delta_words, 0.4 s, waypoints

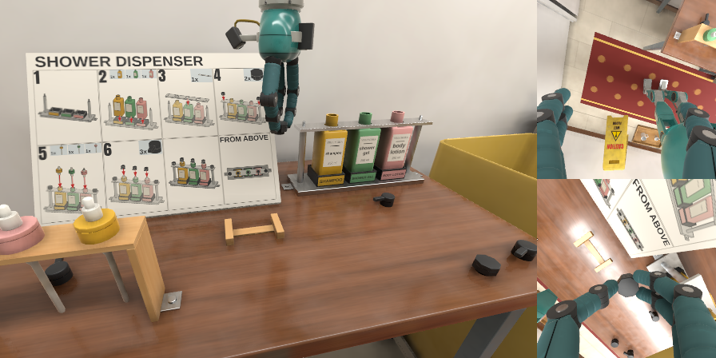R 16 96 397, -1 100 1, 32 -1 95, 18, tips 0 -18 145, 12 16 146, -12 18 146. L -445 -87 -54, 0 100 0, 89 0 45, 126, tips 0 75 145, 12 -74 147, -12 -74 147. Base. Head -27 27. Camera 264, 0 45 89, 100 0 0

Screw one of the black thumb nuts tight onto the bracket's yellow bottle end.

R right 52 up 30 away 66 ccw 36 close 14t500515494i500488496m500489496 L down 1 tipaway 0 B500500500
